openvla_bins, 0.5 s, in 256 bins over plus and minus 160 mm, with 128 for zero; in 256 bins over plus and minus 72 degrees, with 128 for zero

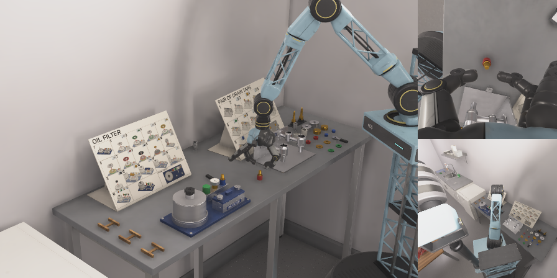R 220 111 2527, -1 91 41, -89 -20 41, 38, tips 0 -32 158, 30 125 157, 0 30 160, -30 125 157. Base. Camera 1209, 1 -91 -41

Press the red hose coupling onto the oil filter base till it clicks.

127 152 139 128 128 128 42 128 130 128 128 128 128 128 125 128 128 128 128 128 128 128
